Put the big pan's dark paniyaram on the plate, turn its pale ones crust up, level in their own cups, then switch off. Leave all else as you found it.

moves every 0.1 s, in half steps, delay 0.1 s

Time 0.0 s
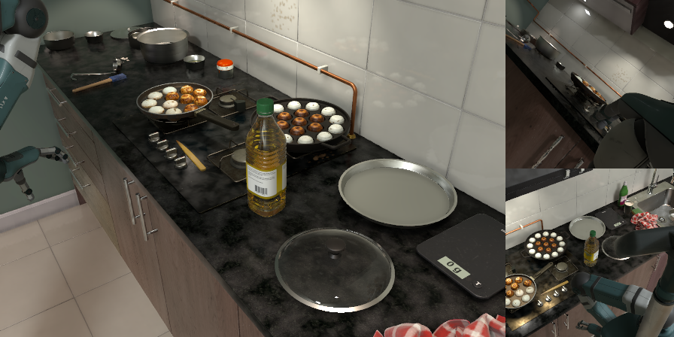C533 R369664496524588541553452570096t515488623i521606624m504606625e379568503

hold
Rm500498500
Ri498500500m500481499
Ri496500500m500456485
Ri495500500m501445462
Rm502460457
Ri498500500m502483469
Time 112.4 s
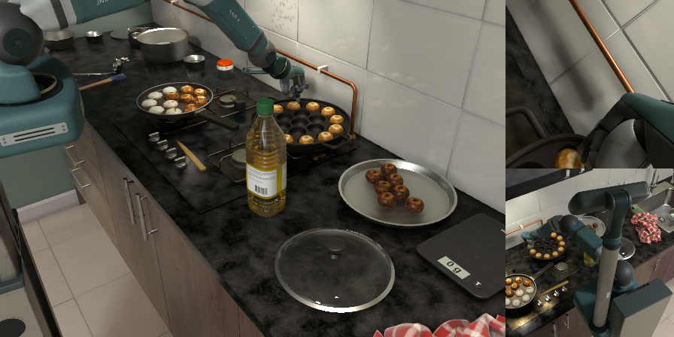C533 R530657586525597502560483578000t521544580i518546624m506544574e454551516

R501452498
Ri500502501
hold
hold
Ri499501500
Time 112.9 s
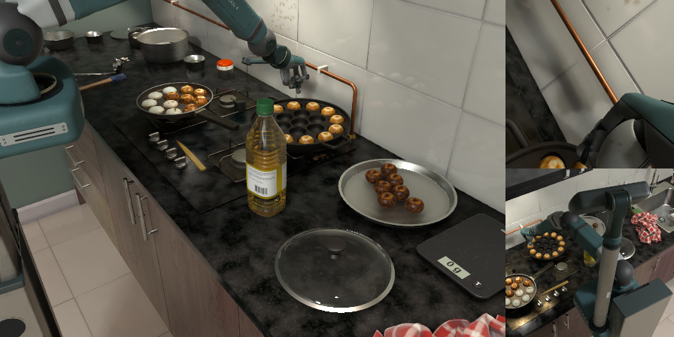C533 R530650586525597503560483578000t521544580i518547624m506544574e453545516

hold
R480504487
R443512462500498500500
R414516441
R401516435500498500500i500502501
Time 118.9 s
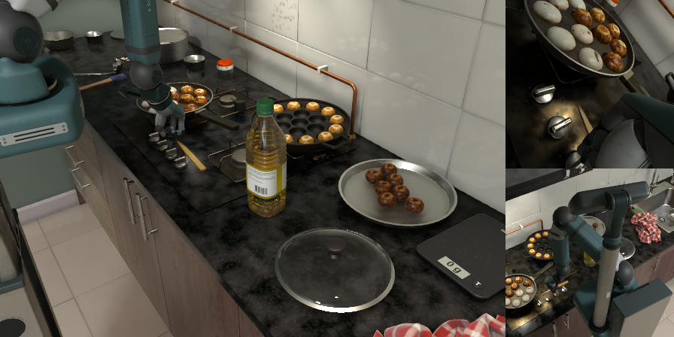C533 R438669541488597481553523582000t521544580i517548625m506544574e430521522

R515510494503506499500
R515500493500506500500
R516498491500504500500
R516500488500504500500
R514500483500506500500
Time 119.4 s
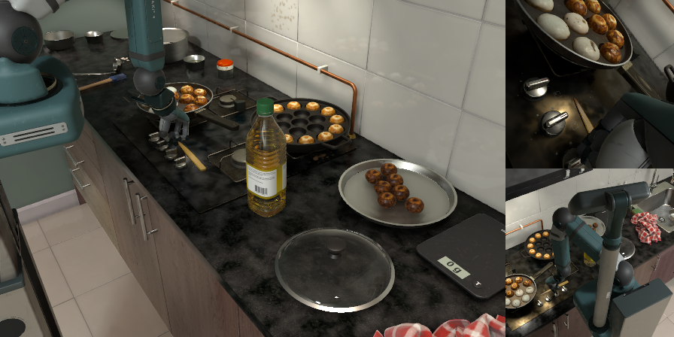C533 R441671540487598482556522580000t521544580i517548625m506544574e434525522

R509500480
R505500478500504500500i500499500
R499500477i500497499
R494500478i501496499
R490500481
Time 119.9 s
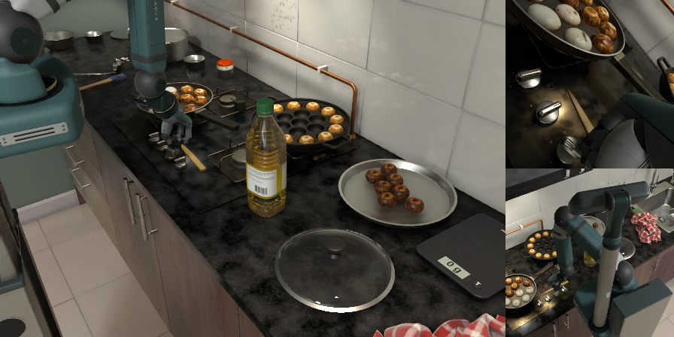C533 R443671536487598483559522578000t521544580i517551625m506544574e436525520

R485500482i501494498
R481502485499498502500
R478502490499496502500i501493498
R473504495i502488496
R470506497497494501500i503485495
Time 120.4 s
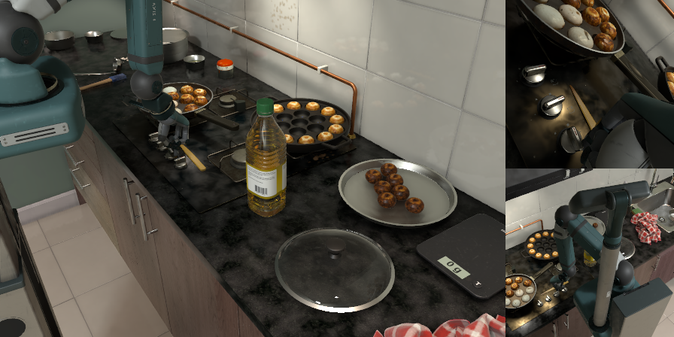C533 R441670533488598483559521578000t521544580i516557627m506544574e436525520

Ri503483495
R472508501i503480494
Ri504478493
hold
Ri504479493
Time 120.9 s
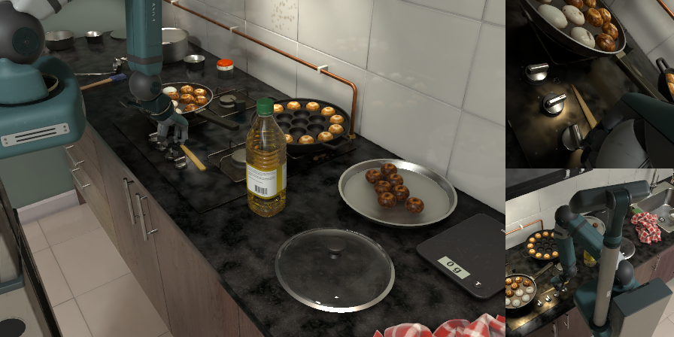C533 R441670532488598483558521579000t521544580i516555627m506544574e436525520

R479502509i503484494
R497500505499500502500i501490495
R509500505500502500500
R514500503500504500500i501497499
R514500503i500499500
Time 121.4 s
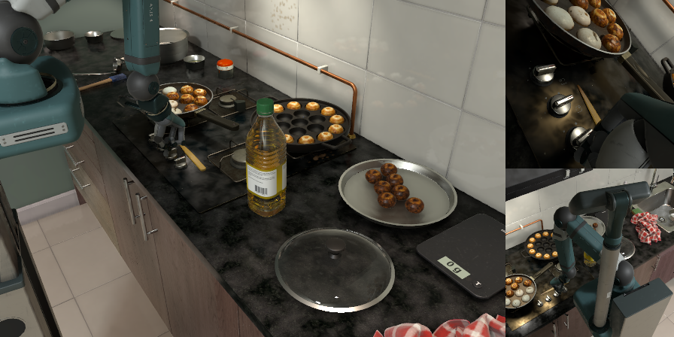C533 R439671533487598482557522579000t521543581i519537620m506544574e435525521

R514500503i499505502
R512500507500502500500i499507503
R510500510i499505502
R507500513500500500500i499505502
R504500514i499503501
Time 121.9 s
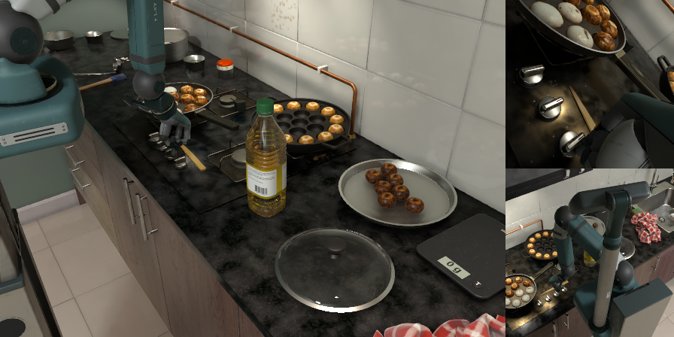C533 R442671535487598482559522578000t521544580i518545624m506544574e436525520

R503500506
R503500499i499504501
R498500492i499505502
R493500487
R490500485i499504501
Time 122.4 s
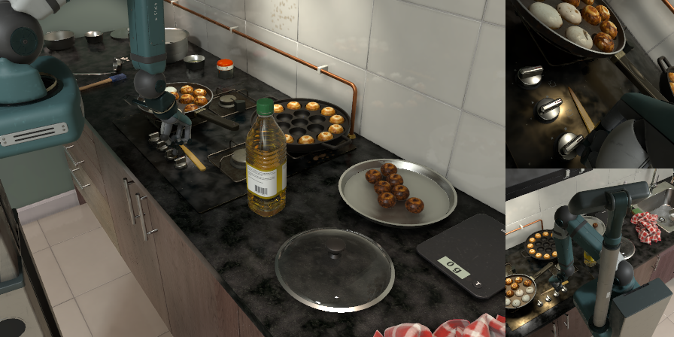C533 R443671535487598482559522578000t521544580i517547624m506544574e436525520

R489502487
R486502492500498500500
R484500496i499504501
R483500498500496500500
R484500500500496500500i499505502
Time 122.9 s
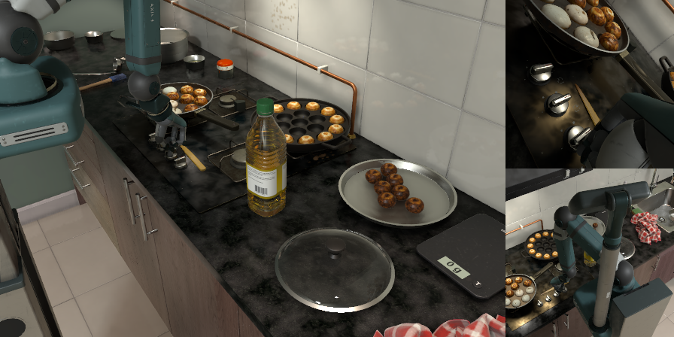C533 R439671532487598482558522578000t521544580i517547624m506544574e436525521

R489500503500496500500
R494502503
Ri500503501
Ri500502501
hold
R499496502i500503501
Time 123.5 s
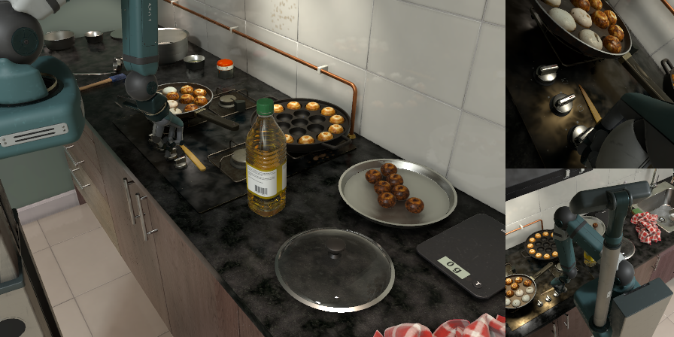C533 R438671532487598482557522580000t521544580i517549625m506544574e435525522

R504486500500502500500
R506466501i500502500
R504442500i500501500
R503426504i500499500
R501420510499498502500i500496499
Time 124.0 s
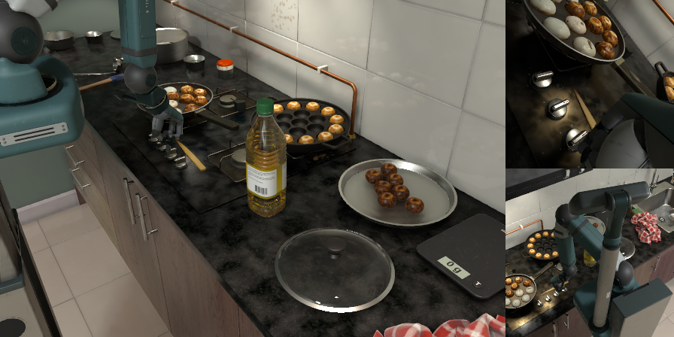C533 R438664532488598482557522579000t521544580i517550625m506544574e432518518

R502418517i500497499
R502418522500496500500
R501436519500496500500
R500470509
hold
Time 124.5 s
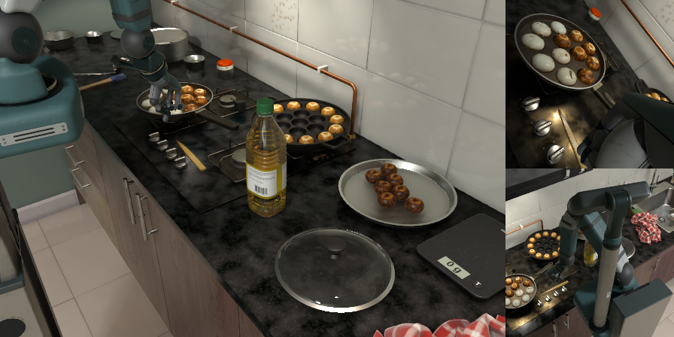C533 R439644536488598482556522580000t521544580i517547624m506544574e422500506

Ri500499500
hold
Ri500501500
hold
R500500500t499501508i499511503m500500505
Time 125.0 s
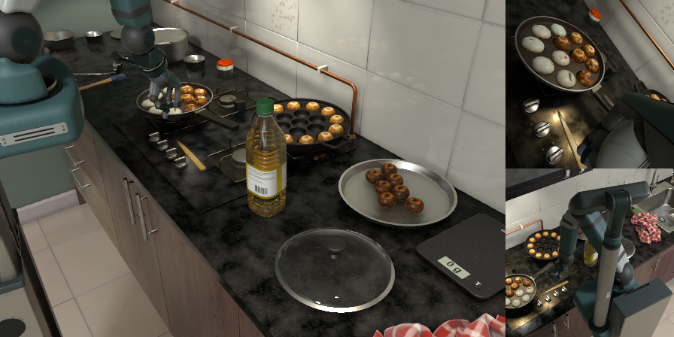C533 R439644536488598482555522580000t521544580i517547624m506544574e422500505

Rt497490531i499530505m499503522
Rt495465543i501543503m498526543
Rt495446532i503546498m498550543
Rt497454512i504531496m499557525
Rt499476499i503520495m500533507
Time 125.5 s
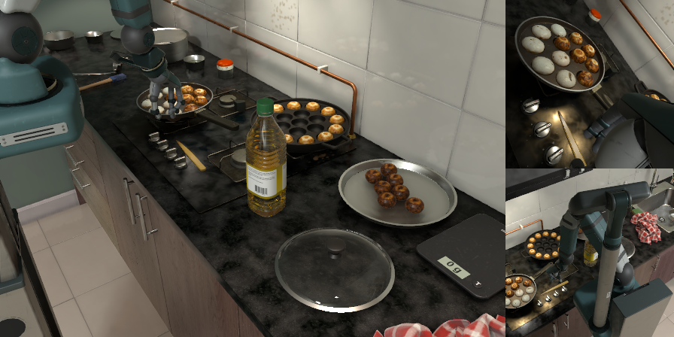C533 R439644536488598482555522580048t516514624i518586629m504567618e422500505

Rt500491498m500518500
hold
hold
hold
hold
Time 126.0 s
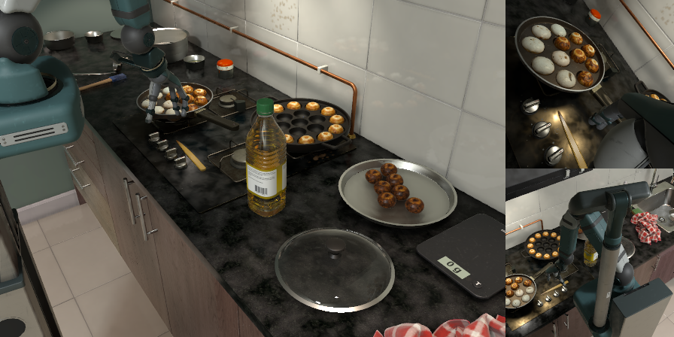C533 R439644536488598482555522580096t515488623i521601626m504606625e422500505

hold
hold
hold
hold
hold
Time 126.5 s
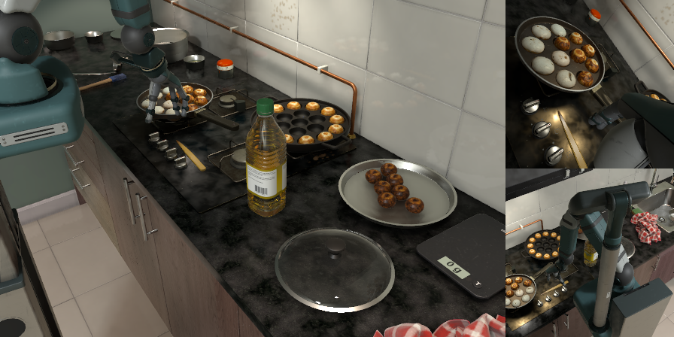C533 R439644536488598482555522580096t515488623i521601626m504606625e422500505

hold
hold
hold
hold
hold
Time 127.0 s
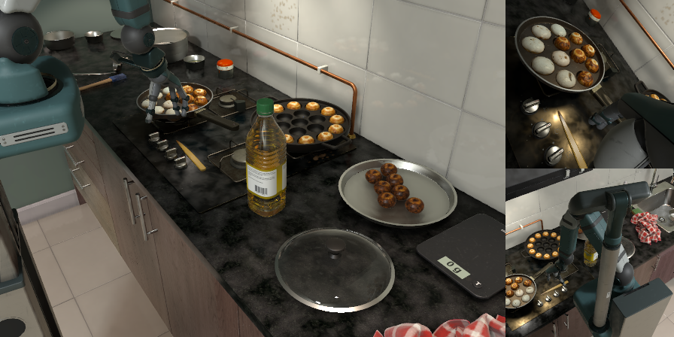C533 R439644536488598482555522580096t515488623i521601626m504606625e422500505

done
